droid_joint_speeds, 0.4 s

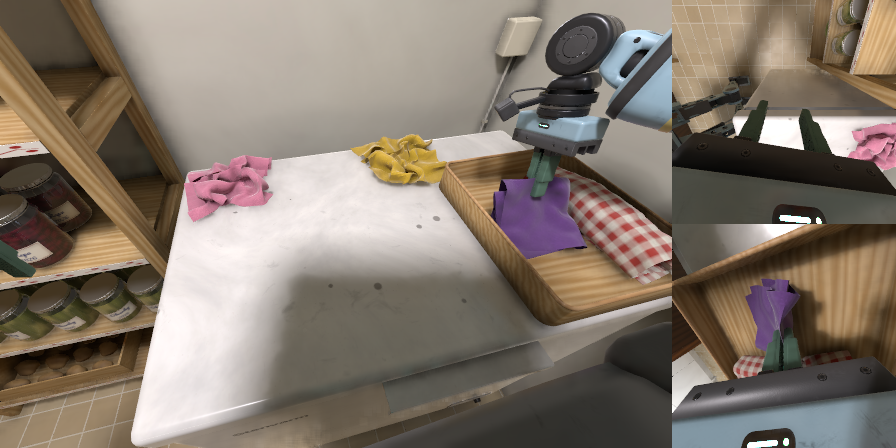R joints 133 65 -97 87 103 -110 -64, 472 -452 80, -30 3 -95, 95 -5 -30, 3. L joints 143 60 -95 117 -74 98 -48, 440 286 131, 0 0 -100, 96 -27 0, 45. Torso joints 341. Base. Camera 212 -21 390, 65 -18 -74, -26 -96 0

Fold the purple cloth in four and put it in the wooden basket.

[-0.14, -0.29, -0.03, -0.46, -0.02, -0.02, -0.19, 1.00, 0.00, 0.00, 0.00, 0.00, 0.00, 0.00, 0.00, 0.59, 0.000, 0.000, 0.000, 0.000]
